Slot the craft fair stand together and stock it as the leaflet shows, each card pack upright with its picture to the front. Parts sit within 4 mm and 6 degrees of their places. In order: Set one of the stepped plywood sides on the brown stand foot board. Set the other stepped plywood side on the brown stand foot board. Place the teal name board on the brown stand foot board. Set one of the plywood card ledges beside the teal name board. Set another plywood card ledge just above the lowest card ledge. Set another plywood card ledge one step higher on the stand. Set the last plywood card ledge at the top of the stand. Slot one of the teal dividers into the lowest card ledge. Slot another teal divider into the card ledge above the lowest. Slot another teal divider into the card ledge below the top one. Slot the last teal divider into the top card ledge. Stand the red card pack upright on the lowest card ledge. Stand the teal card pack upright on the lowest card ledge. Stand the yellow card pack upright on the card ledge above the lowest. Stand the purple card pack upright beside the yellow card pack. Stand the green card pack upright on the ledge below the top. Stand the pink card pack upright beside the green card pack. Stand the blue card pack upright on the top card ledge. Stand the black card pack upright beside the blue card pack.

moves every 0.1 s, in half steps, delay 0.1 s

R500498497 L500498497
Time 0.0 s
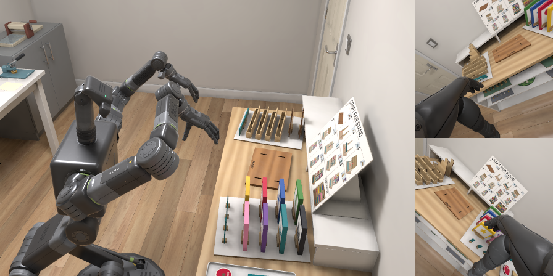C535 R487704546500600500600500498096t515488623i521606624m504606625r487607622l472604602e457667467 L467723654500600500400500502096t515512623i521394624m504394625r487393622l472396602e385725665

hold
Li501500500r500511501l500502501
Li502500500m501500500r500542494l502524507
Lm502500500r502564467l506554496
Lr503552448l507562468
Li501500500r502525456l504539454
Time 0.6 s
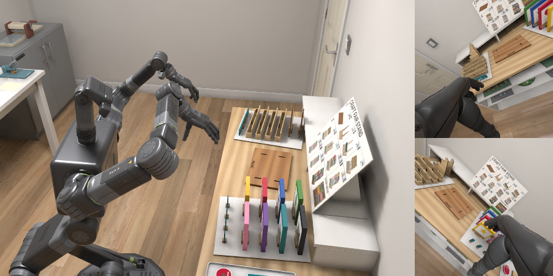C535 R487704546500600500600500498096t515488623i521606624m504606625r487607622l472604602e457667467 L467723654500600500400500502096t515512623i523395624m505394625r488436614l474422609e385725665

Ll502512462
Lr500500495l500500484
Li500502501r500499495l501499494
L498490499t500494501i500509501m500506500
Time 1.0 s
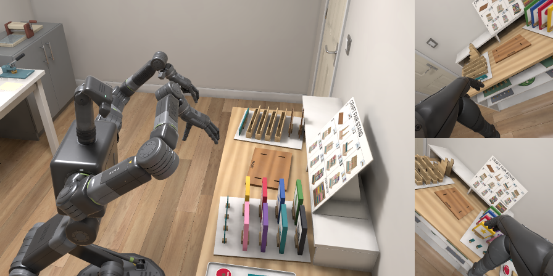C535 R487704546500600500600500498096t515488623i521606624m504606625r487607622l472604602e457667467 L467723654500600500400500502096t515512623i524395624m506394625r490461571l479461562e385725665

L498478499t500489501i500514501m500512500
L500476497t500489501i500512500m500512500
Lt500487500i500510499m500512500
Lt500487500i500511500m500512500
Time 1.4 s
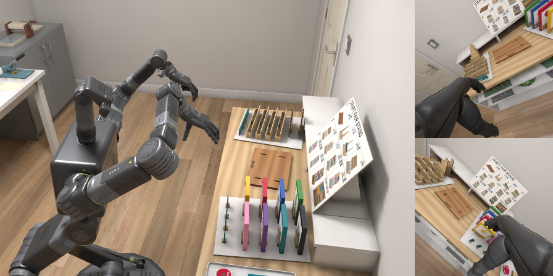C535 R487704546500600500600500498096t515488623i521606624m504606625r487607622l472604602e457667467 L467721654500600500400500502081t515503624i524408626m506404625r490460567l479461559e386723665

Lt500487500i500512500m500512500
Lt500487500i500513500m500512500
Lt500489500i500512500m500512500
Lt500490500i500512500m500512500
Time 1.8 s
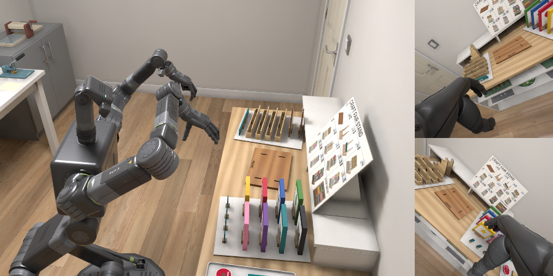C535 R487704546500600500600500498096t515488623i521606624m504606625r487607622l472604602e457667467 L467720654500600500400500502052t515487624i524422625m506419625r490460567l479461559e387723665

L498496496t500491500i500510500m500512500
Lt500491500i500505500m500505500
Lt500495500i500503500m500505500
Lt500497500m500503500
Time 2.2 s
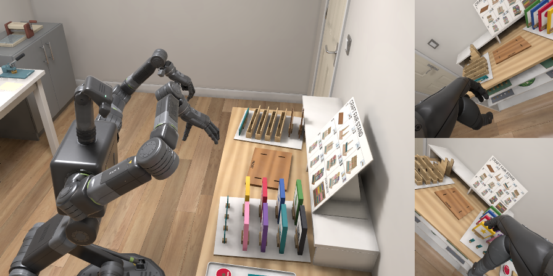C535 R487704546500600500600500498096t515488623i521606624m504606625r487607622l472604602e457667467 L467720654500600500400500502027t515476624i524435625m506432625r490460567l479461559e387723665

Lm500501500
Lt501492498i500505499m500504498r500500498l500500499
L498494499t500498500i500501500m501501500r500500499l500501500
R497490498e498492503 L497488498t500494499i500503499m500504499r500500499e503498500
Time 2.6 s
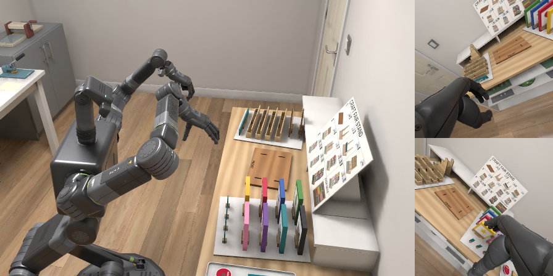C535 R487704546500600500600500498096t515488623i521606624m504606625r487607622l472604602e457667467 L467720654500600500400500502021t515472624i524436625m506435625r490460566l479461559e387723665

R496476499e495480504 L497474498t499502501i500498501m500499501r500500501l500500501e504488498
R494458498501500498500e491466506 L497460498501500498500i500498500e503474500
R495448496e488458506 L497448498e503462500
R498444496e486454505 L497444498t500501500i500499500e504456501
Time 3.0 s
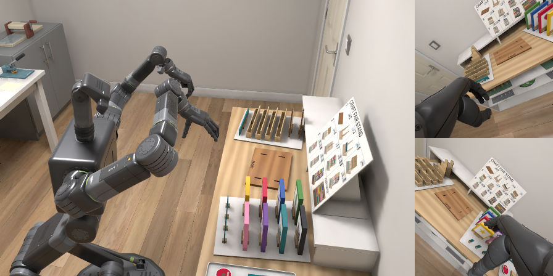C535 R486700546500600500600500498096t515488623i521606624m504606625r487607622l472604602e456664467 L467716654500600500400500502018t515470624i524437625m506436625r490460566l478461560e388720665

R500444497e487452508 L500442497e503452500
R500452500e490454507 L500450497e498454499
R501456498e491456506 L500456497e496458499
R501456498e491456506 L501456498e496458499
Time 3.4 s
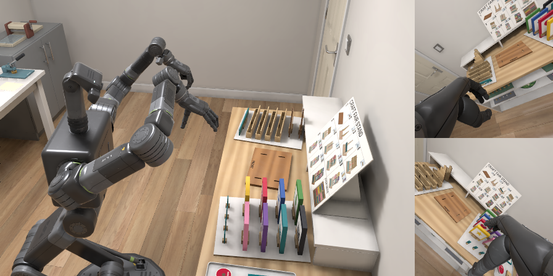C535 R486689546500600500600500498096t515488623i521606624m504606625r487607622l472604602e453655467 L466705654500600500400500502020t515471624i524436625m506436625r490460566l478461560e388711665

R500458497e492458504 L501458498e497458500
R500458497e494460505 L500456497e498460499
R501456496e494458505 L500454497e498460499
R500456497e495458506 L500456497e498458499
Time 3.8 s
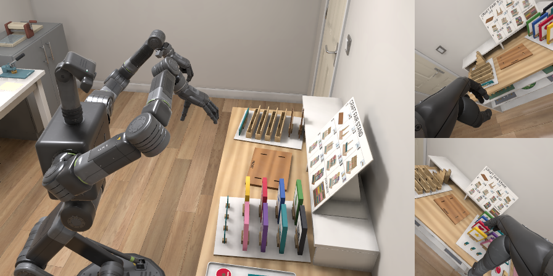C535 R486681546500600500600500498096t515488623i521606624m504606625r487607622l472604602e451646468 L467697654500600500400500502020t515471624i524436625m506436625r490460567l478461560e388702665

R500458497e496458505 L501458498e498460499
R501458498e496458505 L501456498e501460498
R502458497e496458505 L501454498e504460498
R502458497e498460506 L500456497e504464498
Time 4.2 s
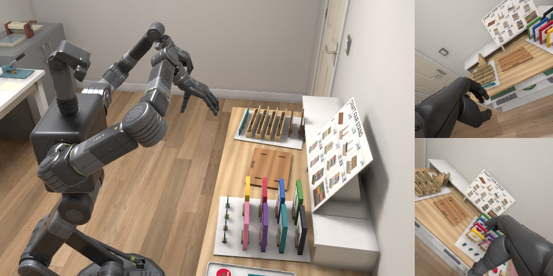C535 R486672546500600500600500498096t515488623i521606624m504606625r487607622l472604602e451638468 L467688654500600500400500502020t515471624i524436625m506436625r490460567l478461560e388693665

R500462497e499460504 L500464497e505470496
R500472497e502466504 L501474496e506482495
L501486496e508494496
L500496497e507502498
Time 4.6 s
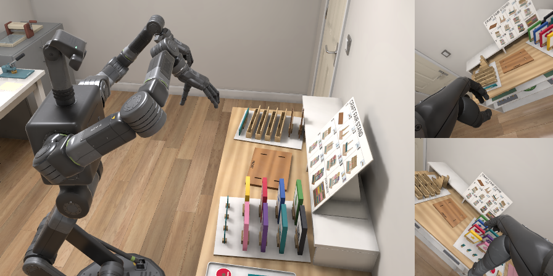C535 R486665546500600500600500498096t515488623i521606624m504606625r487607622l472604602e450630468 L467681654500600500400500502020t515471624i524436625m506436625r490460567l478461560e389687665

R500500497499500502500 L498498499499500502500e503504500
hold
hold
hold
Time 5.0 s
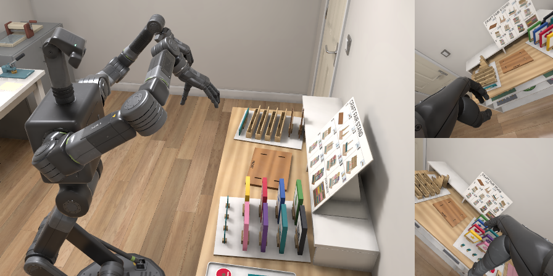C535 R487665546500600500600500498096t515488623i521606624m504606625r487607622l472604602e451630468 L467681654500600500400500502020t515471624i524436625m506436625r490460567l478461560e389687664

hold
R496500499505500504500
R493504502510502507500
R488510506516502512500
R483514510523502519500
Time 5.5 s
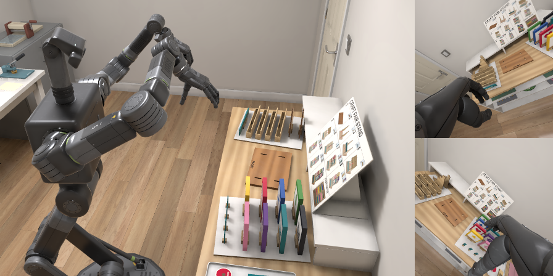C535 R486666546497600502600503497096t515488623i521606624m504606625r487607622l472604602e451630467 L467681654500600500400500502020t515471624i524436625m506436625r490460567l478461560e389687665

R478516513531504525500e512524481
R471516516536508532500
R467512518541510538500
R463506520545512546500e515548469
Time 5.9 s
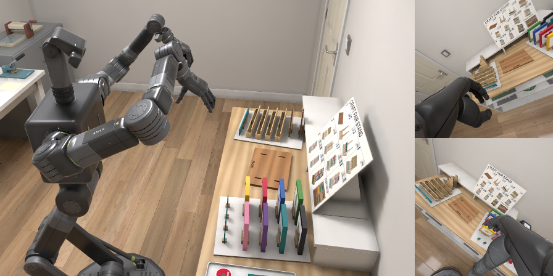C535 R481669550482596522598519496096t515488623i521606624m504606625r487607622l472604602e453635463 L467681654500600500400500502020t515471624i524436625m506436625r490460567l478461560e389687665

R460498520552516554500e515552464
R457486518556520562500e514562458
R457472511559524568500e511572451
R463460503560526577500e507576450
